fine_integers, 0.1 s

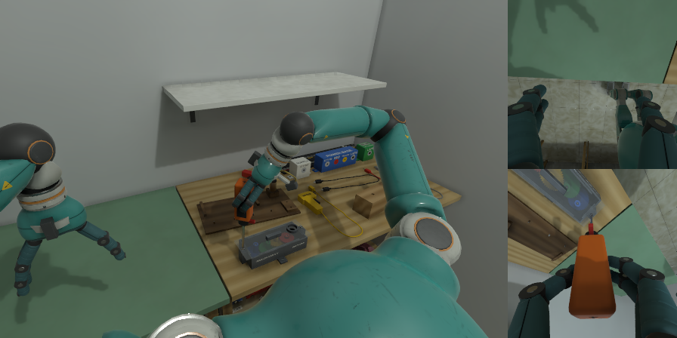R 425 -8 217, 34 37 -86, -73 68 0, 35, tips 0 -26 145, 12 26 146, -12 26 146. L 361 361 221, 0 0 -100, 0 -100 0, 126, tips 0 75 145, 12 -74 147, -12 -74 147. Base. Camera -94 239 617, 78 -41 -48, -46 -89 2
42485,-796,21718,-10552,24234,2881,3526,0,-2628,14483,1151,2607,14593,-1152,2609,14561,36087,36141,22079,31410,26,-1,12610,0,7514,14544,1151,-7405,14655,-1152,-7405,14655,0,0,0

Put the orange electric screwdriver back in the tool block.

42481,-791,22618,-10699,24173,2915,2052,0,789,12895,1151,-268,13538,-1152,-332,13412,36090,36129,22069,31411,25,1,12610,0,7514,14544,1151,-7405,14655,-1152,-7405,14655,-7,-4,1
